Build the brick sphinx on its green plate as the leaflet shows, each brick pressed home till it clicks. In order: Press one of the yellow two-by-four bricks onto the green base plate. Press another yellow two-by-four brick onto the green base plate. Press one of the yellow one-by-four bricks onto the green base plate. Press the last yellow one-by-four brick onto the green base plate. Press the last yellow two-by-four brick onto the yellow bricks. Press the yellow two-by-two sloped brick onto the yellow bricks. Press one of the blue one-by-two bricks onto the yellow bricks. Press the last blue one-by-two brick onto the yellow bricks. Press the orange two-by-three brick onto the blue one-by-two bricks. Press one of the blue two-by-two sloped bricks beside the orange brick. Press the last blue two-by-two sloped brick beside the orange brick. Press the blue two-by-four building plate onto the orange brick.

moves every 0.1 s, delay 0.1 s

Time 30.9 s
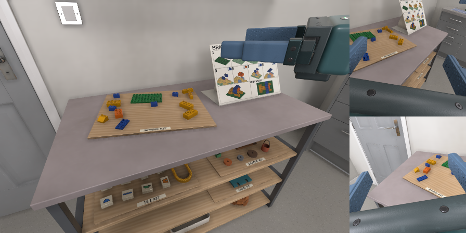C532 R525512322417507556556494583110e612570294 L430523288560508579579504439110e386593243 E488532

hold
R500498500 L500498500
R500492500e500492500 L500492500e500492500
R500485500e500485500 L500485500e501485500
R500478500e500478500 L500478500e500478500
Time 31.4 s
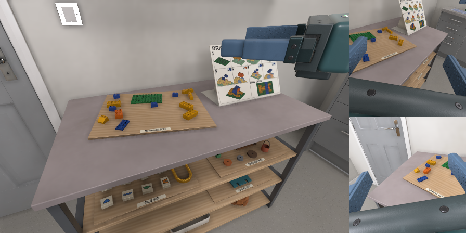C532 R525512322418507556556494583110e612570294 L430523288561508579579504439110e386593243 E488532

R500474500e500473502 L500474500e496473500
R500474500e500473502 L500474500e496473500
R500477500e500477501 L500477500e499477500
R500478500e500478500 L500478500e500478500
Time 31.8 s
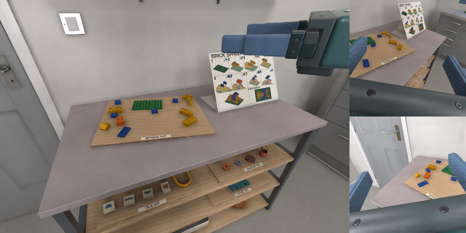C532 R525511322417508556556494583110e612570295 L430522288560508579579504439110e385592243 E488532

R500478500e500479500 L500478500e500479500
R500478500e500479500 L500478500e500479500
R500479500e500479499 L500479500e501480500
R500479500e500479499 L500479500e501479500
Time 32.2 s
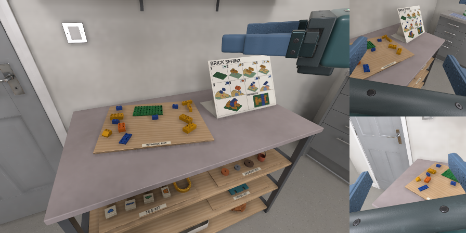C532 R525510322417508556556494583110e612569295 L430521288561508579579504439110e385592243 E488532

R500480500e500480499 L500480500e501480500
R500483500e500484498 L500483500e504484500
R500490500e500490497 L500490500e506491500
Re500497498
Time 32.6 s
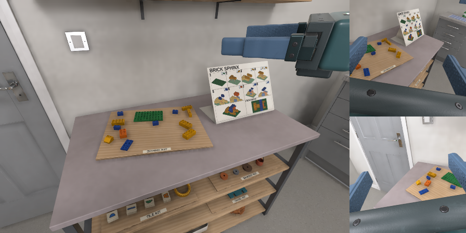C532 R525512322417507556556494583110e612570295 L430523288561508579579504439110e386593243 E488532

hold
hold
hold
hold
B501499503
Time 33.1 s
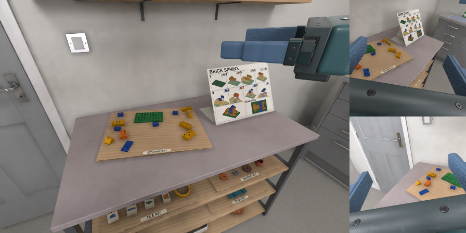C532 R525512322417507556556494583110e612570294 L430523288561508579579504439110e386593243 E488532

B504498511
B509496523
B514493536
B519490548
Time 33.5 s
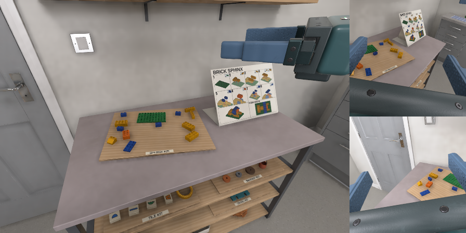C532 R525512322417507556556494583110e612570294 L430523288560508579579504439110e386593243 E488532

B523489558
B526488567
B529487574
B530486577
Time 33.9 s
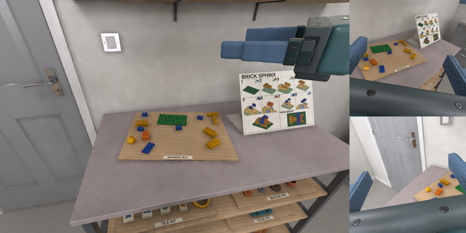C532 R525512322417507556556494583110e611570299 L430523288560508579579504439110e386593242 E488532

B531486579
B531486580
B530487578
B529487573
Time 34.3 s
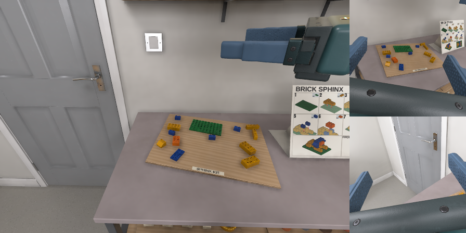C532 R525512322417507556556494583110e612570294 L430523288560508579579504439110e386593243 E488532

B527488568
B523489559
B519491550
B514493539
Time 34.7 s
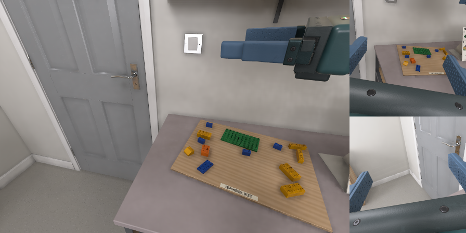C532 R525512322417508556556494583110e612570294 L430523288560508579579504439110e386593243 E488532

B510495527
B505497514
hold
hold
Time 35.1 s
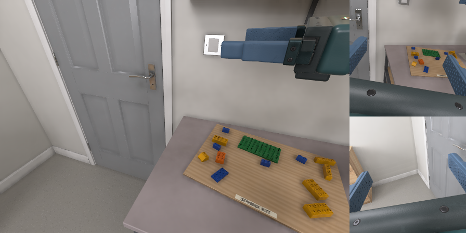C532 R525512322417508556556494583110e612570294 L430523288560508579579504439110e386593243 E488532

hold
hold
hold
E490505
E464516
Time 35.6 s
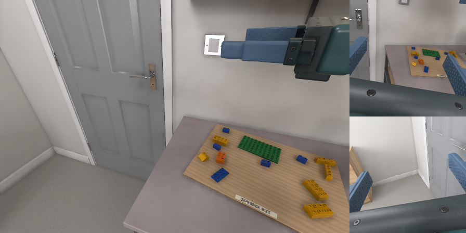C532 R525512322417507556556494583110e612570294 L430523288561508579579504439110e386593243 E488532

E431530
E403542
E393546
E406541
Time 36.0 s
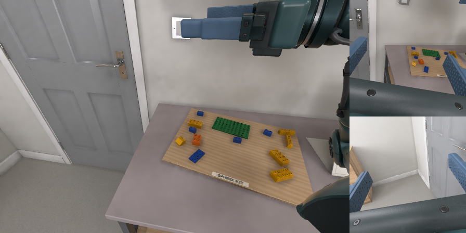C537 R504510325407507536536494593110e595568318 L419521271541508591591504458110e386591218 E476538

E437528
hold
hold
hold
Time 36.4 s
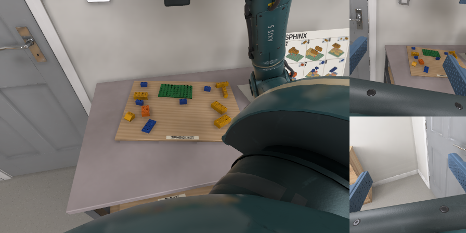C546 R473507322400507505504494600110e562565344 L410518244510508599599504490110e396588182 E457546

hold
hold
hold
R508509507499501498460
R516519514497502495460
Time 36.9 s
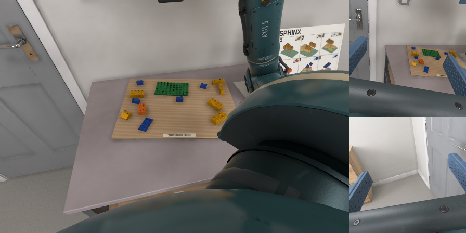C546 R473508323400508504503495600107e562567344 L410518242509508599600504491110e397588181 E456547

R524529521496503493460
R529535526495504491460
R531539529495505490462
R532540529494505489500e505532477
